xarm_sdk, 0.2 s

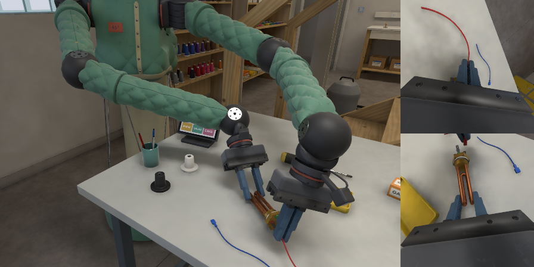R 882 453 817, 72 20 -67, 27 -96 0, 27. L 1041 475 841, 19 -30 -94, 3 -95 31, 4. Camera 1452 305 1253, -90 2 -43, 2 100 1
right.set_servo_cartesian([882.2, 452.6, 817.2, 179.9, -48.1, 15.5])
right.set_gripper_position(208)
left.set_servo_cartesian([1041.4, 475.0, 841.4, 161.7, -9.7, 5.2])
left.set_gripper_position(29)

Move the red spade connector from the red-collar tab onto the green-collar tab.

right.set_servo_cartesian([882.3, 452.6, 817.1, 179.9, -48.1, 15.6])
right.set_gripper_position(0)
left.set_servo_cartesian([1035.9, 481.4, 853.5, 161.9, -19.3, 8.2])
left.set_gripper_position(0)
